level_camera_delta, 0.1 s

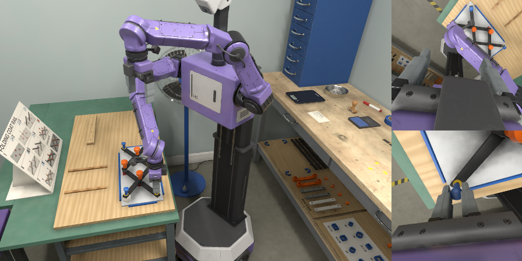R -152 924 977, 0 100 0, -10 0 100, 20. L -179 472 951, 0 100 0, -69 0 72, 94. Base. Camera 1001, 1 54 84, 100 -2 0

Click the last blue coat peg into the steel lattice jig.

R500513500500500500480 L500500500 B500500500
